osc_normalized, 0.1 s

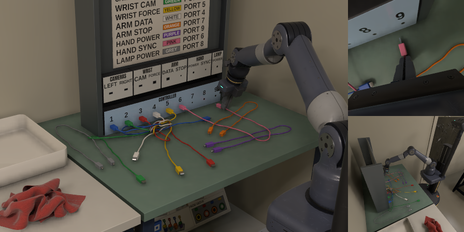R 715 -216 19, 34 -2 -94, -4 -100 1, 2. Base. Camera -599 1120 795, 71 -58 -40, -63 -78 2

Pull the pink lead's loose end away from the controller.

[-0.017, 0.007, 0.032, 0.000, 0.000, 0.000, 0.99, 0.000, 0.000, 0.000]
